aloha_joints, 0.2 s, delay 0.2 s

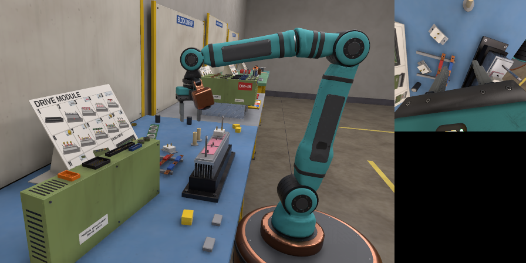R joints -7 -13 115 0 79 -108, 510 58 162, 0 0 -100, -90 -43 0, 56. Camera 297 1130 433, 16 -95 -28, -98 -18 4
[-0.128, -0.235, 2.001, 0.001, 1.377, -1.892, 0.51]

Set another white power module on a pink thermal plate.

[-0.053, -0.095, 1.984, -0.004, 1.248, -2.326, 0.51]
